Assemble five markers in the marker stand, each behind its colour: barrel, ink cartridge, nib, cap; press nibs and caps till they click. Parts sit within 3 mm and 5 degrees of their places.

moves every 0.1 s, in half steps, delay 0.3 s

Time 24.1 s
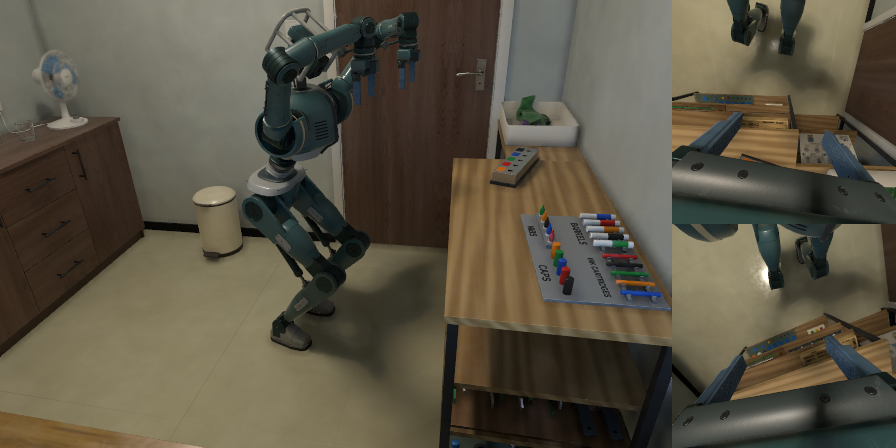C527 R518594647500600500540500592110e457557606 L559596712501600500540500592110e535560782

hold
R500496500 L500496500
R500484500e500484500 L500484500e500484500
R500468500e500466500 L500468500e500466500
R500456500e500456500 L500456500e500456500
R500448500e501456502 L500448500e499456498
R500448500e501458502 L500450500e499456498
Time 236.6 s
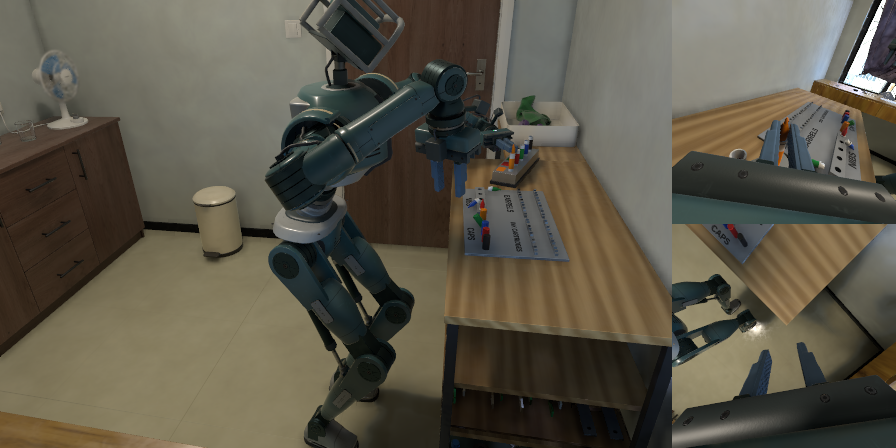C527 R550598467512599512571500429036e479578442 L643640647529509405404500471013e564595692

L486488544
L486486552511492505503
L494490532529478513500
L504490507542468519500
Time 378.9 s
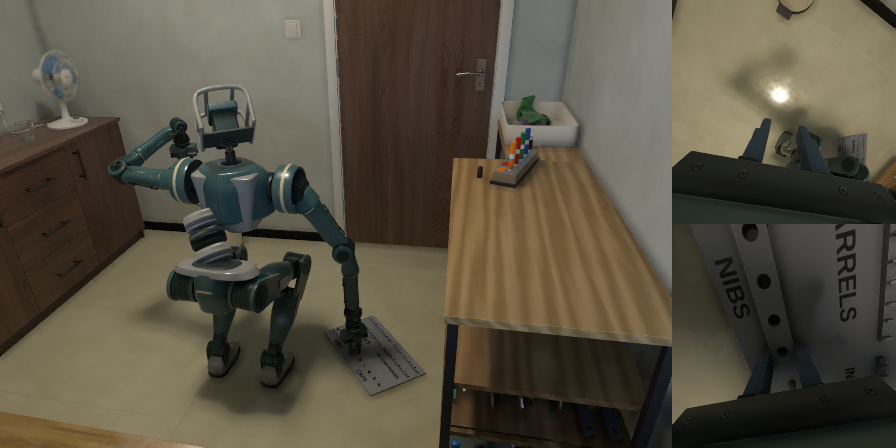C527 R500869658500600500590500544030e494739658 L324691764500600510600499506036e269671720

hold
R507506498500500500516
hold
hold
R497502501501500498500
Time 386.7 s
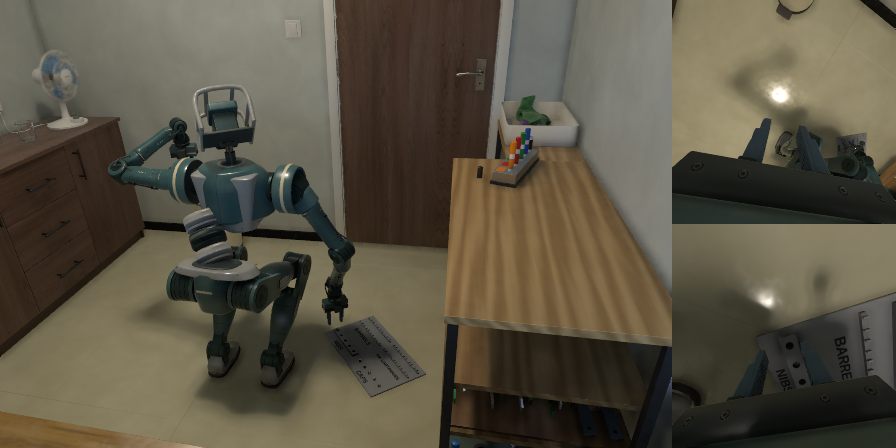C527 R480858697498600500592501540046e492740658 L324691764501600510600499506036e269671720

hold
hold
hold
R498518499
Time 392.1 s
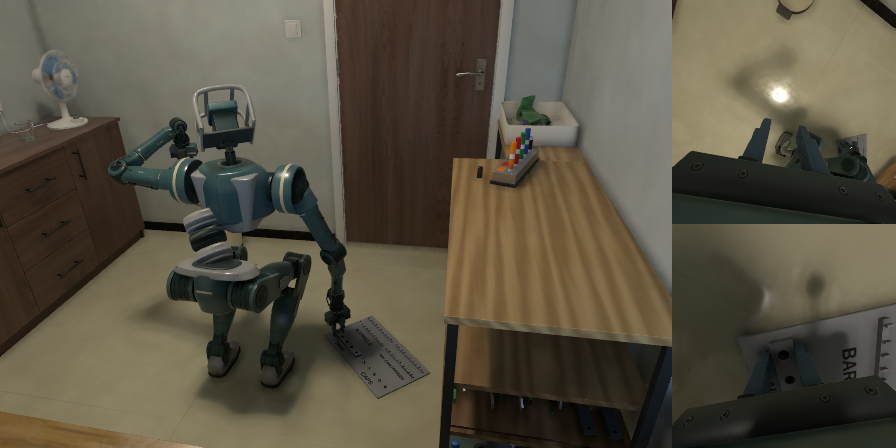C527 R482869692499600501586500551030e483744663 L324691764501600510600499506036e269671720

R503498493500486500500
R504496491500484500500
R505496491498484499500
R505496491498484499500
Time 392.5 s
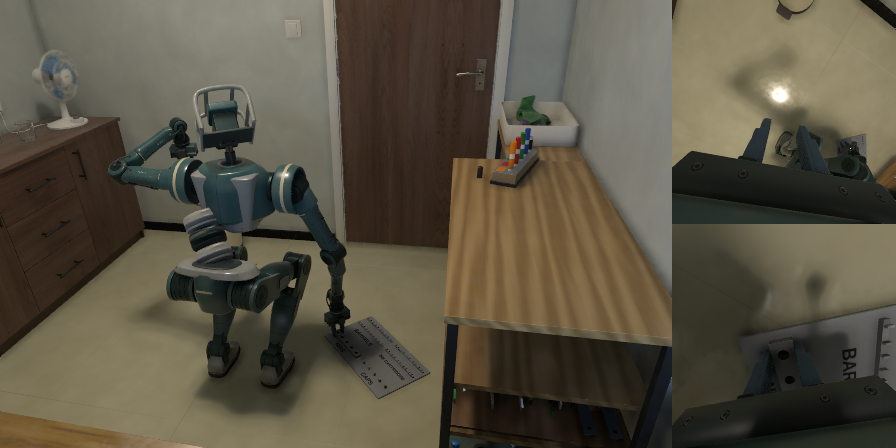C527 R482869691499600501585500552030e483744663 L324691764501600510600499506036e269671720

R507498494500486500500
R505498493501486498500
hold
R504496495498490499500
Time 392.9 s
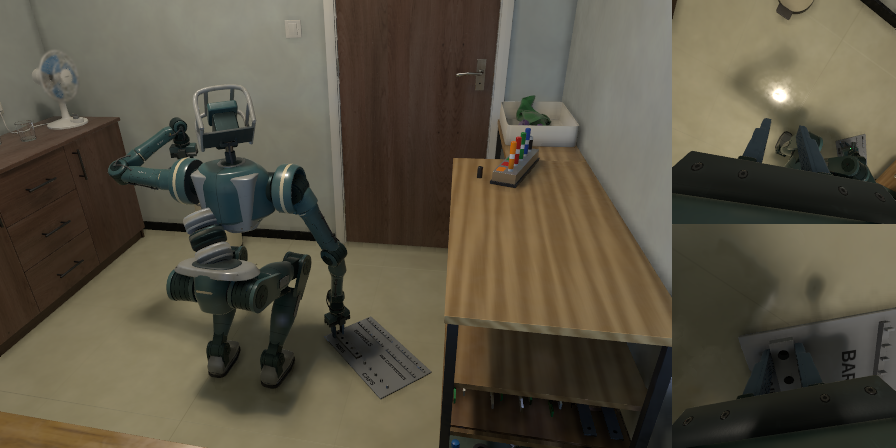C527 R482869689499600501582501557031e484744662 L324691764500600510600499506036e269671720

hold
hold
hold
R504498500500492500500
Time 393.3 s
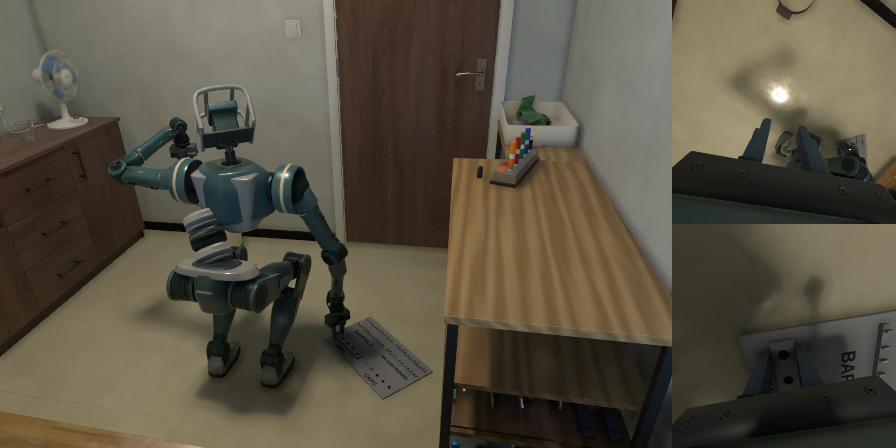C527 R482869688499600501580501560031e485744661 L324691764500600510600499506036e269671720

R504498500500490500500
R504498495501488498500
R505496493501488498500
R507496492498486499500
R510498491498484499500
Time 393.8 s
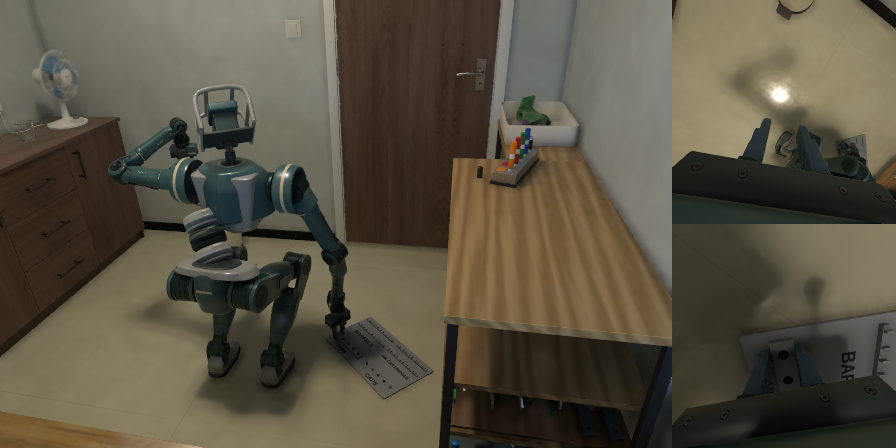C527 R482869688499600501579501561031e485744661 L324691764500600510600499506036e269671720

R512498490501482498500
R514498486501482498500
R515496484499482497500
R515498484499480497500
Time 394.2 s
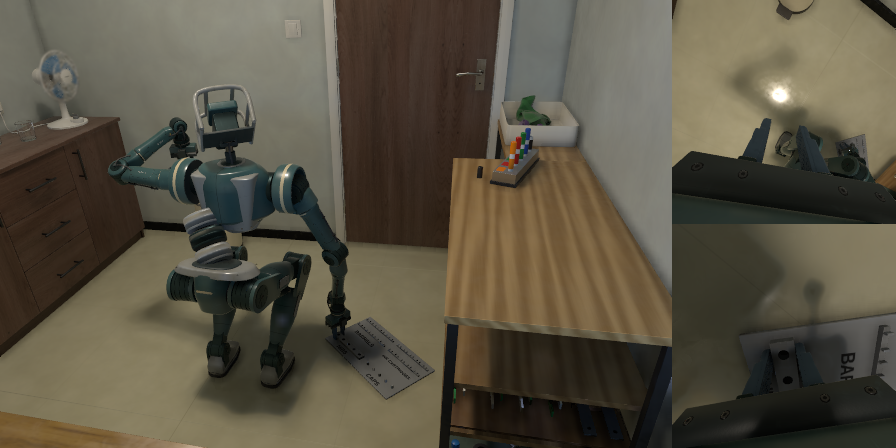C527 R483869686499600501576501565032e486743660 L324691764500600510600499506036e269671720

R514498486499480497500
R513498488498482499500
R513496488500482500500
R513496488501482498500
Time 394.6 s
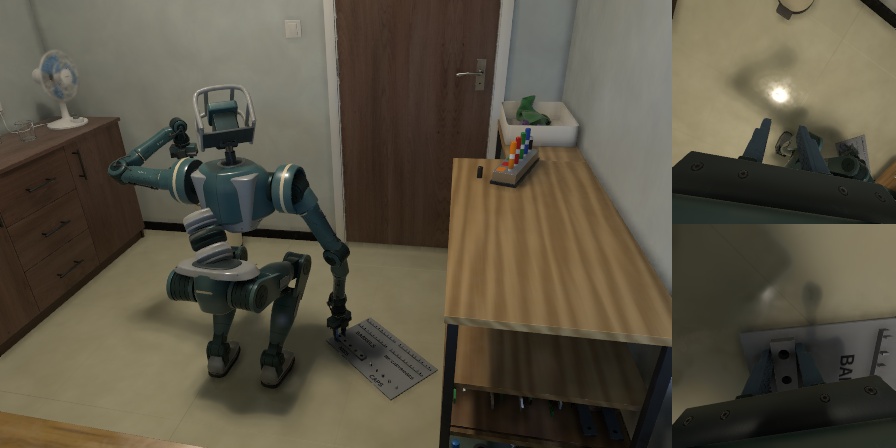C527 R484869684499600501571500570033e487743660 L324691764500600510600499506036e269671720

R513498488499482497500
R512498492
R510498495501488498500
R508496495
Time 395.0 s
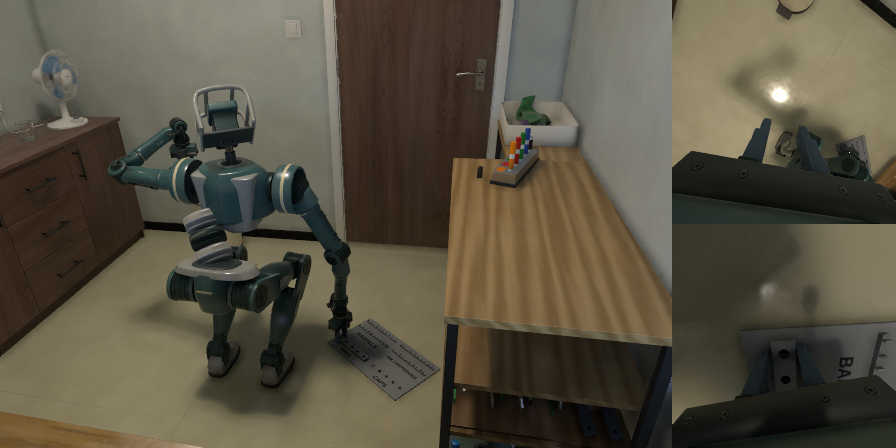C527 R485869682498600501566500575034e488742659 L324691764500600510600499506036e269671720

R506496496500490500500
hold
R504498501
hold
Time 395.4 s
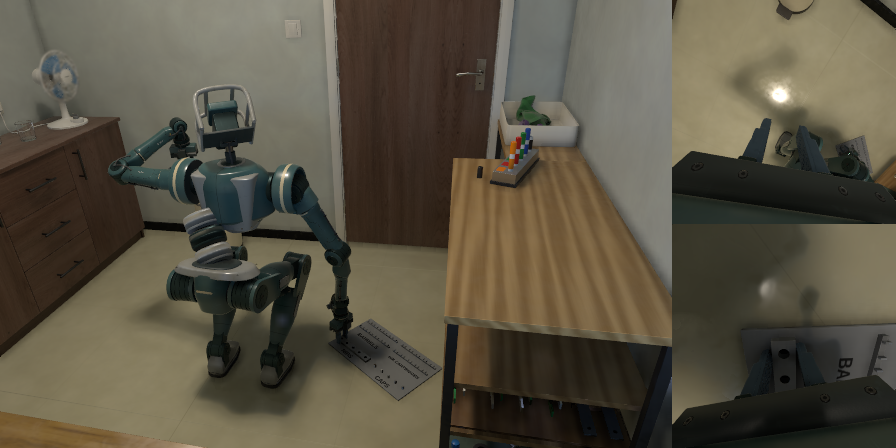C527 R486869680499600501563500578034e488742659 L324691764500600510600499506036e269671720

hold
R499500504498500499500
R495502509498506499500
R492502510500510500500
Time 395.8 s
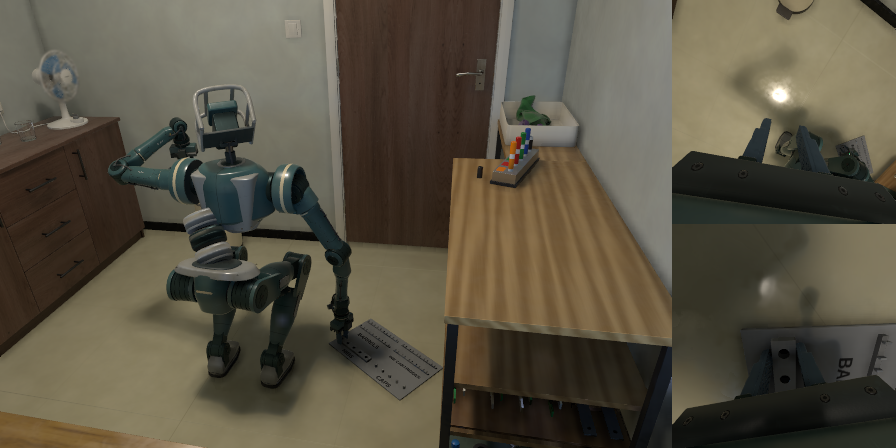C527 R487869680499600501562500578034e488742659 L324691764501600510600499506036e269671720

R489500513502514501500
R489500513502516501500
R487500512501514503500
R487500512501510503500
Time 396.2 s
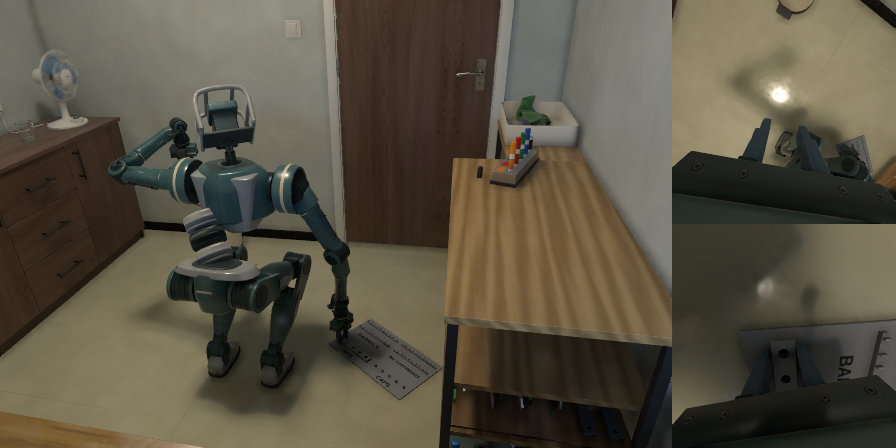C527 R486870681500600500566500575033e487743660 L324691764501600510600499506036e269671720

R488500510502508501500
R490500509
hold
hold
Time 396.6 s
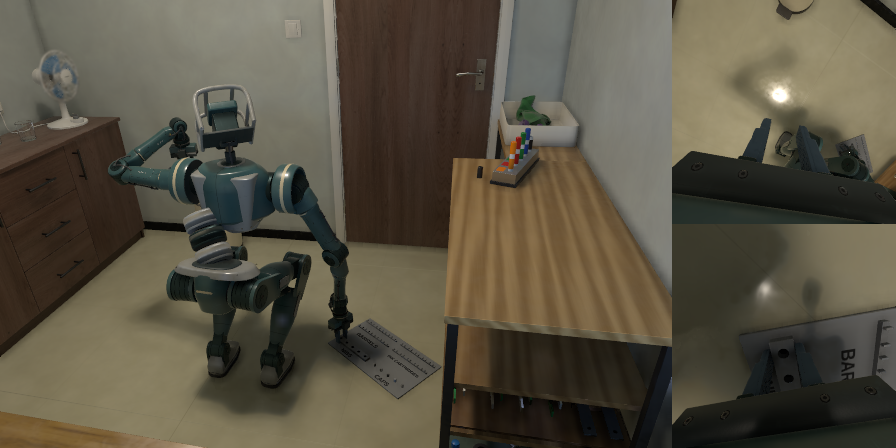C527 R485870682500600500575500567030e485743660 L324691764501600510600499506036e269671720

R491500507501500503516
hold
hold
hold
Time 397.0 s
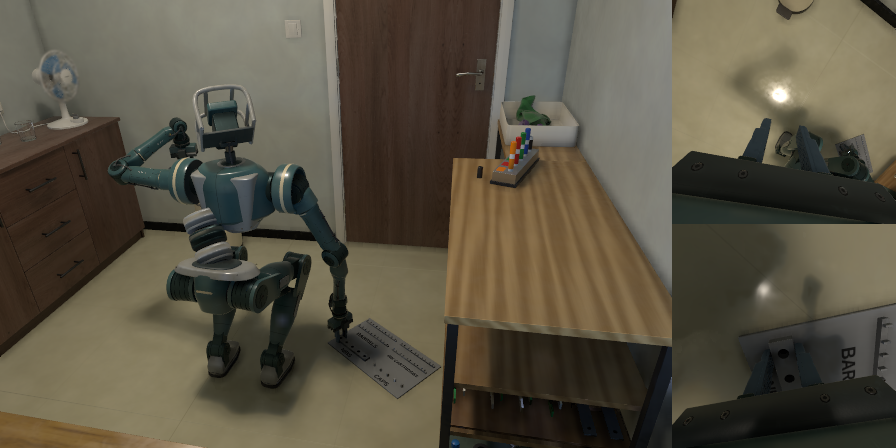C527 R485870683500600500575500566031e485743660 L324691764501600510600499506036e269671720

hold
hold
R501484496
R508470490
R522474476
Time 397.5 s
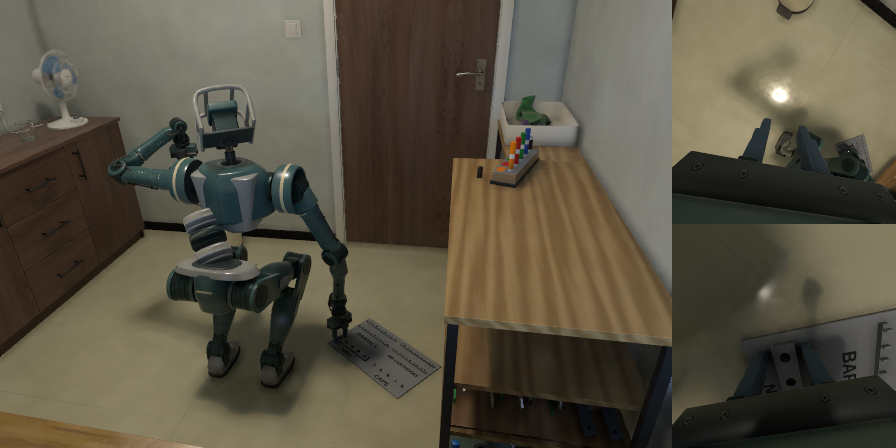C527 R484870684499600500575500566046e485744660 L324691764501600510600499506036e269671720

R531488465
R536496456
R537500454
R538500457
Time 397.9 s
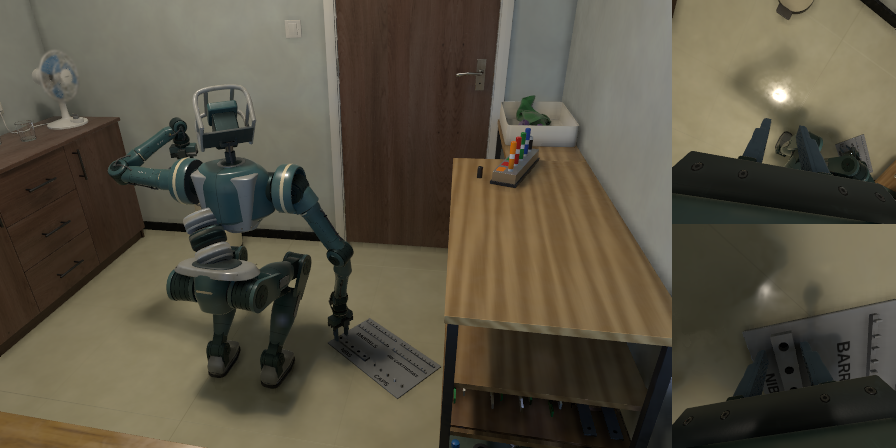C527 R486866681499600500576500566046e491740655 L324691764501600510600499506036e269671720

R534500462
R522500476
hold
hold
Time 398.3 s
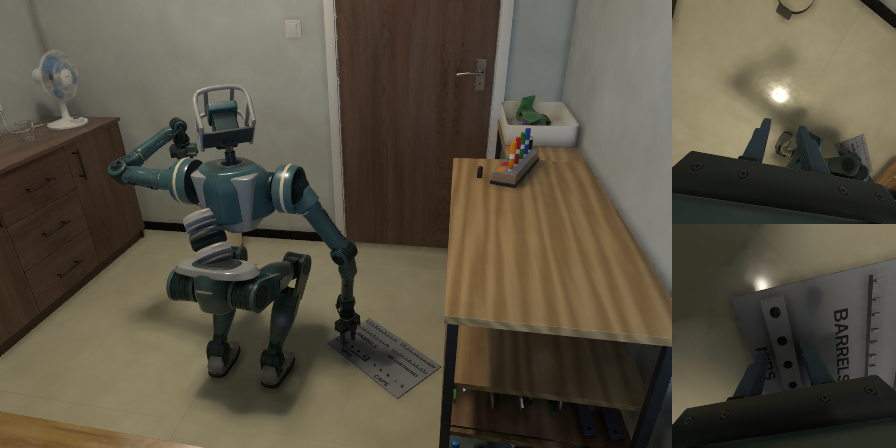C527 R494865672499600500576500565046e494738652 L324691764501600510600499506036e269671720

hold
hold
R497500501
R496502500
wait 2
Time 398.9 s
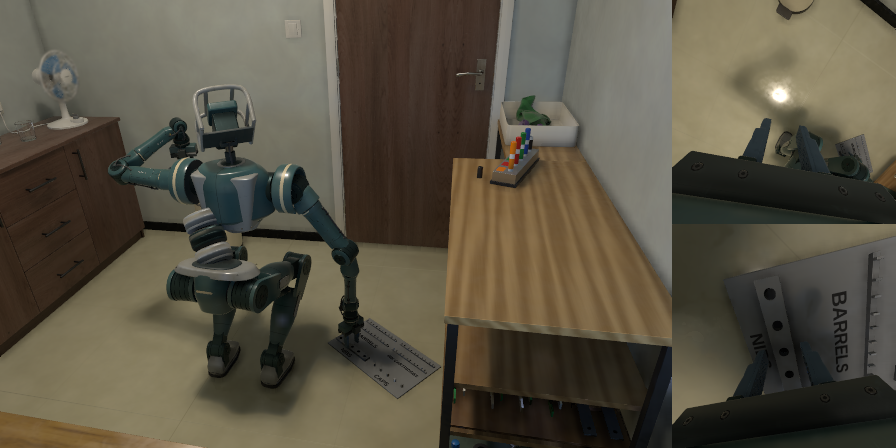C527 R497865669499600500576500566046e495737651 L324691764501600510600499506036e269671720

hold
hold
Re494502487
Re487506478
Re483506476
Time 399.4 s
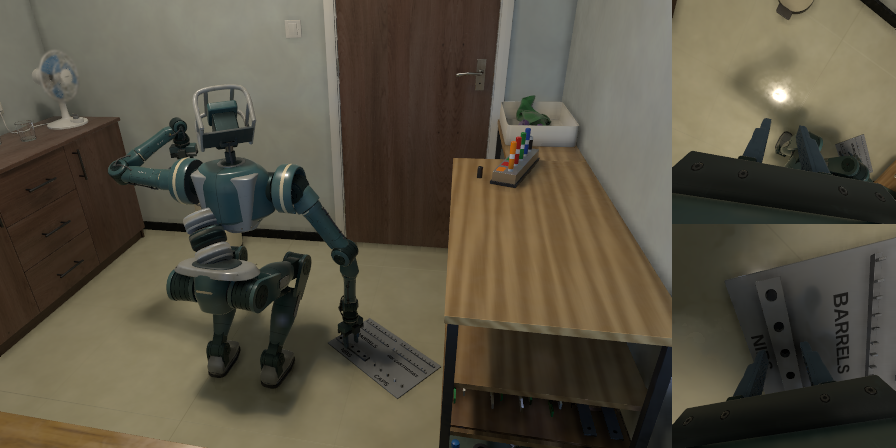C527 R496866669499600500576501566046e495737652 L324691764501600510600499506036e269671720

Re482506480
Re481506482
Re479508481
Re479508481
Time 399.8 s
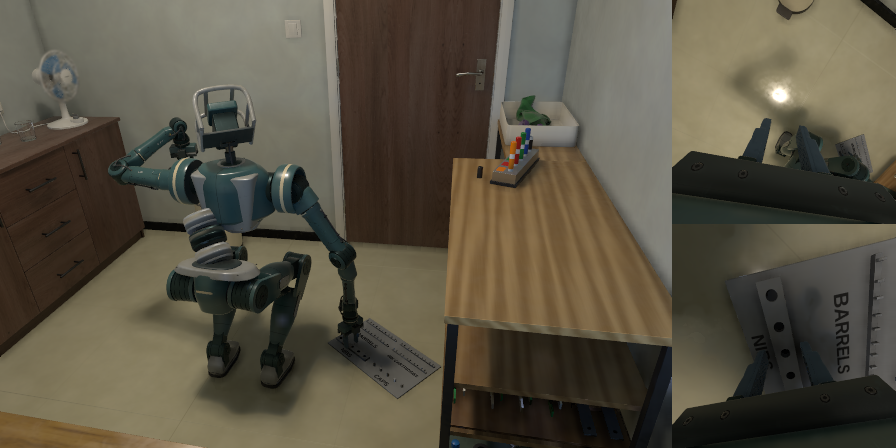C527 R496866669499600500576501566046e493738648 L324691764501600510600499506036e269671720

Re477508483
hold
Re490502494
hold
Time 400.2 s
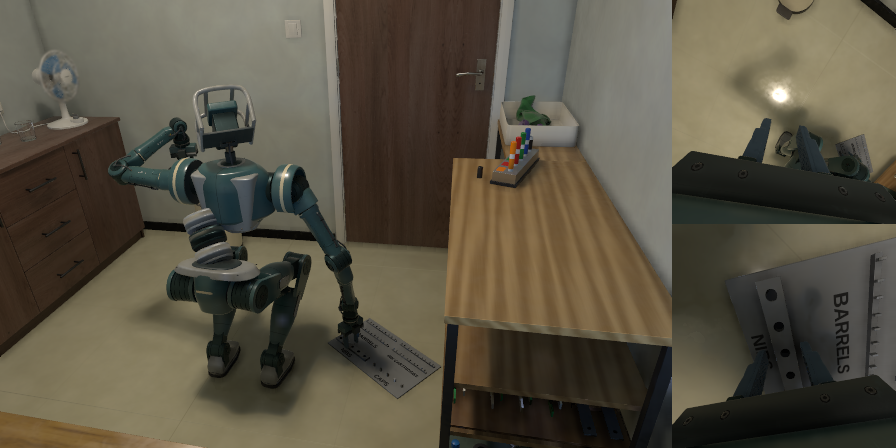C527 R496866669499600500576501565046e489740644 L324691764500600510600499506036e269671720

hold
hold
R506506496
R509514493500502500500
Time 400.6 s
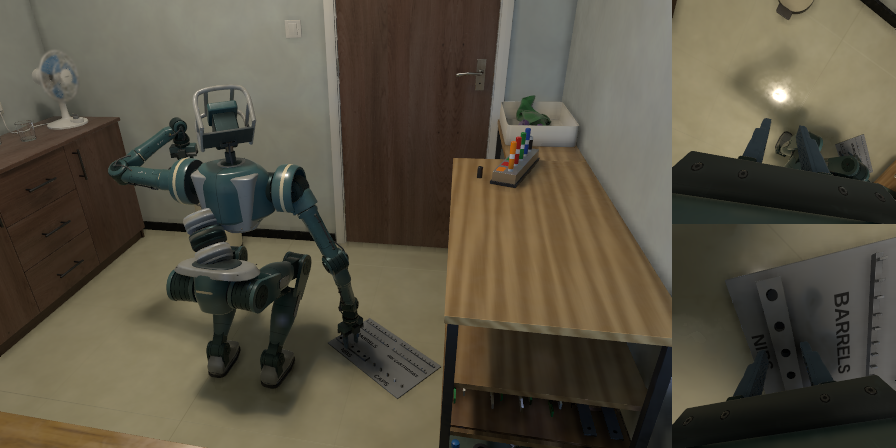C527 R496866669499600500576501566046e486741642 L324691764501600510600499506036e269671720

R507516494
R501516498501502498500
R500516500
R500516500500500500500
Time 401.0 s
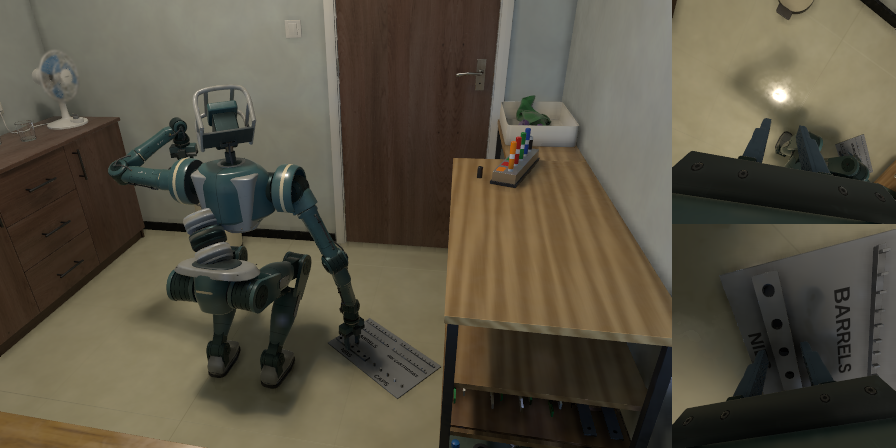C527 R498867668499600500576500565046e485742644 L324691764501600510600499506036e269671720

hold
hold
hold
hold
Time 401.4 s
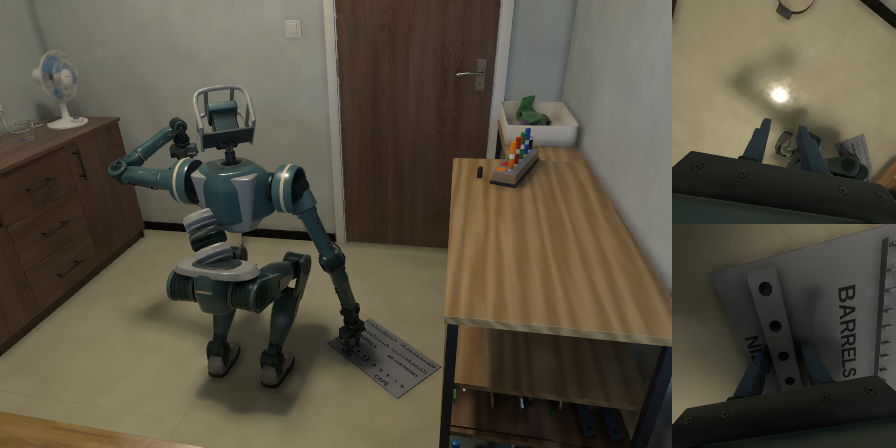C527 R498871668500600500576500564046e482744649 L324691764501600510600499506036e269671720

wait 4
R503500499500500500460
R501500498500500500460
R500500500500500500460
R500500500500500500464
hold
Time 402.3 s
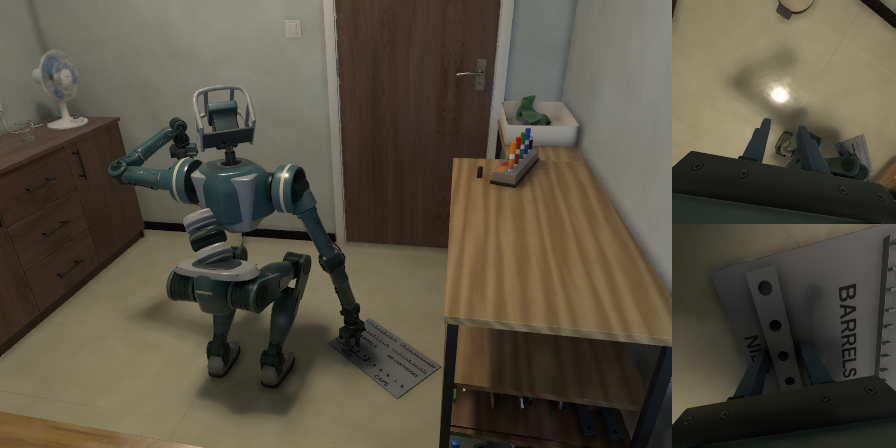C527 R498871668500600500576500565036e482744650 L324691764501600510600499506036e269671720

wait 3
R501492503
R501486503
R502488501
R503490497
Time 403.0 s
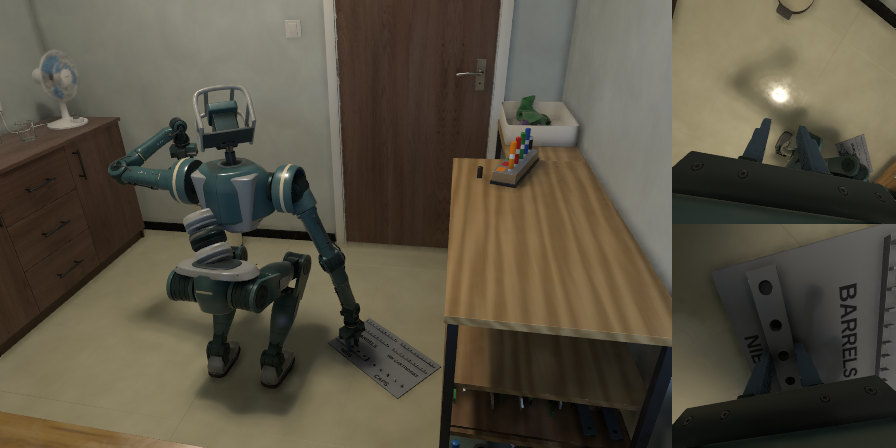C527 R498871667500600500576500565030e482744650 L324691764501600510600499506036e269671720

R504494500500498496500
R504498500
R504500500498494493500
R504500500500492494500
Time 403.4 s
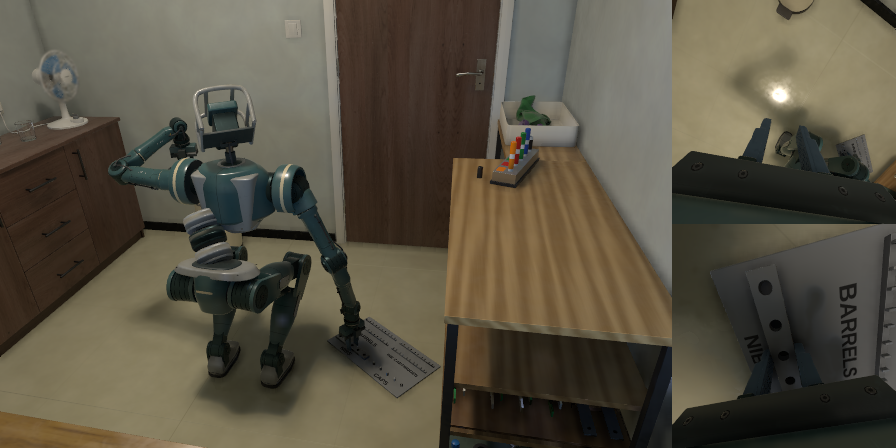C527 R497868668498600500577501564030e485742646 L324691764500600510600499506036e269672720

R504500500500490496500
R504500501500488496500
R501498503500486496500
R501498503500484496500
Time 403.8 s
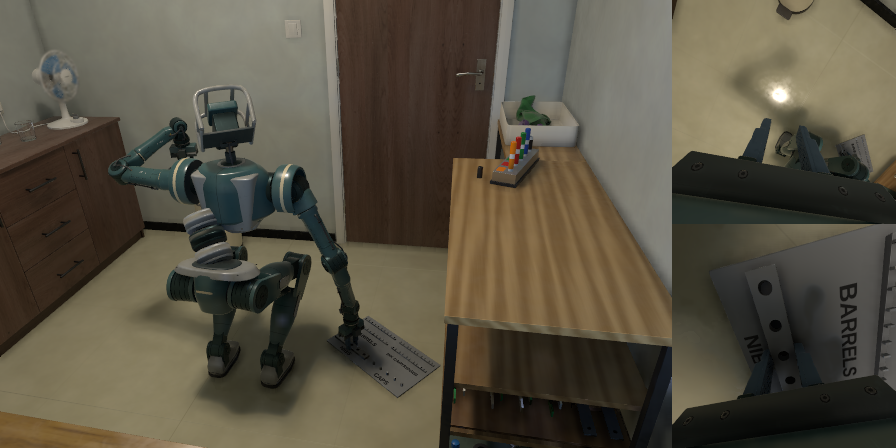C527 R497868668499600500575500566030e485742646 L324690764500600510600499506036e269672720

R502500501500486496500
R501500503501486496500
R501500503501486496500
R501498503500484496500
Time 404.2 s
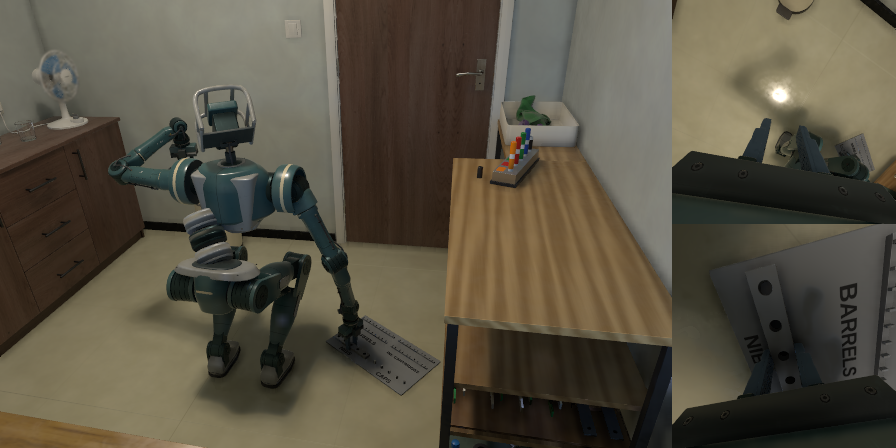C527 R497868668499600500571501571030e485742646 L324691764500600510600499506036e269672720

R499498502499484497500
R502498501501486498500
R501500503501488496500
R500498504501486496500
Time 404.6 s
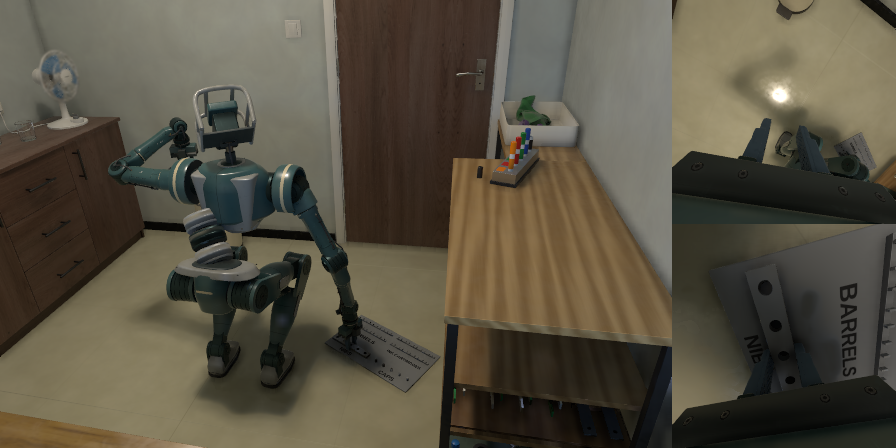C527 R496868668500600500565500576030e485742646 L324691764500600510600499506036e269672720

R499498502501488498500
R502498501501490498500
hold
R501498503501494498500
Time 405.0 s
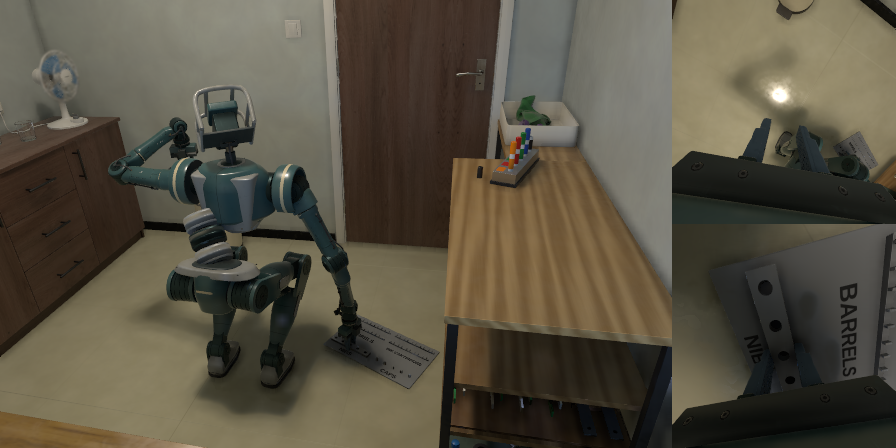C527 R495868668500600500559500581030e485742646 L324691764500600510600499506036e269672720

hold
hold
R502500501501494496500
R503502499
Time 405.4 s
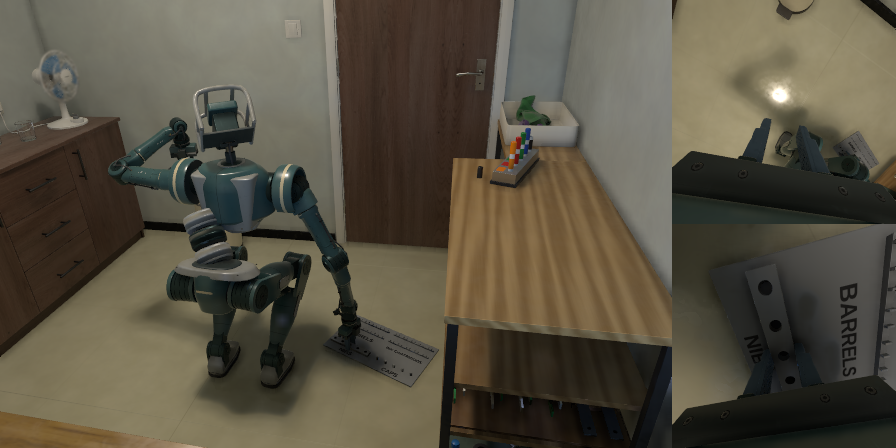C527 R495868668500600500557500582030e486742646 L324691764500600510600499506036e269671720

R504502500501490498500
R504500500501488498500
R502498501501486498500
R501498496501484498500
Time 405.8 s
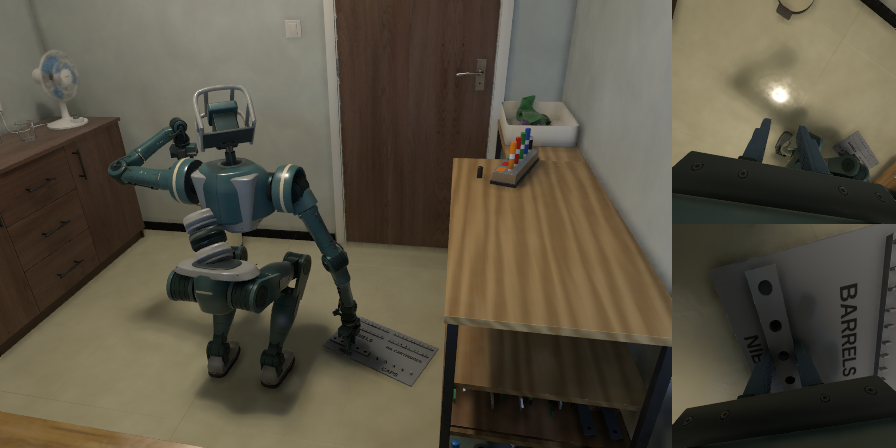C527 R495869668500600500555500583030e485742647 L324691764500600510600499506036e269671720

R503498497501482498500
R503498499501480498500
R503498499501480498500
R503498499501480498500
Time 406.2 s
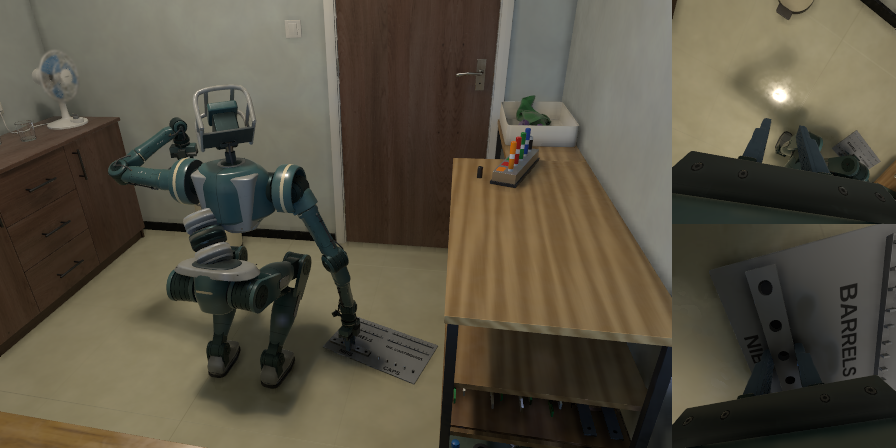C527 R495869668500600500549500587030e486742647 L324691764500600510600499506036e269671720

R503498497503480499500
R503498499503480499500
R501498498501478498500
R502498501501476498500
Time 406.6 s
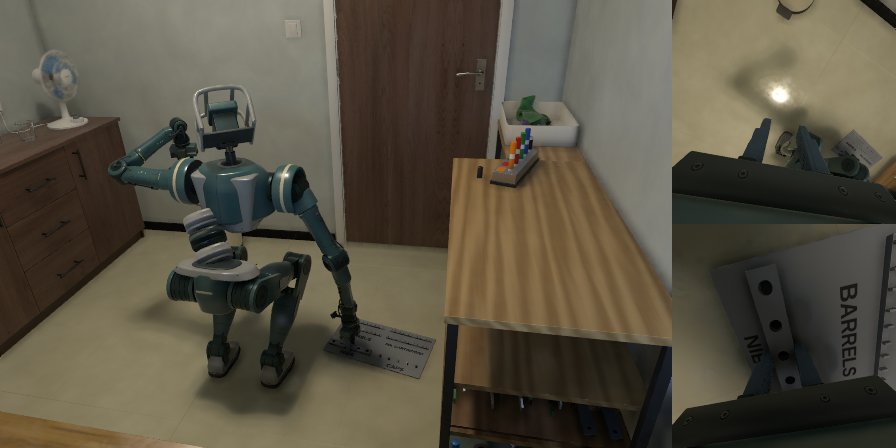C527 R496869667500600499539501592030e486742647 L324691764500600510600499506036e269671720

R502498501502476501500
R502496501502480501500
R502496501503482499500
R502496501503482499500e497502501
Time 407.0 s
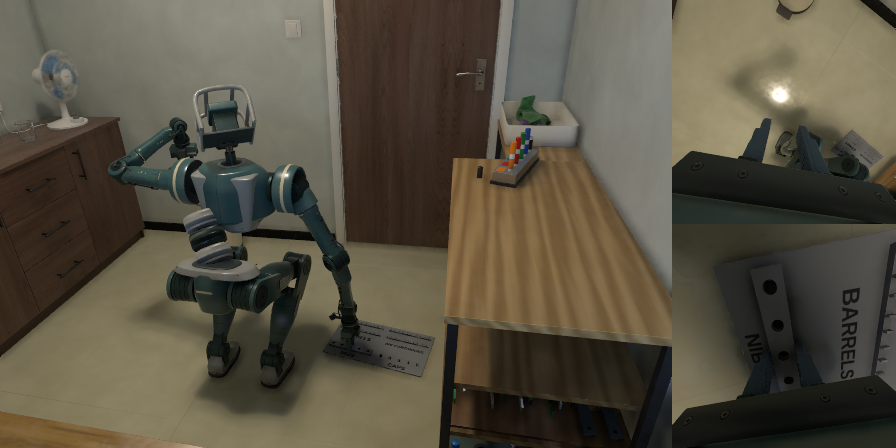C527 R496869666501600499530500595031e487742647 L324691764500600510600499506036e269671720

hold
R501498503501488498500
hold
hold
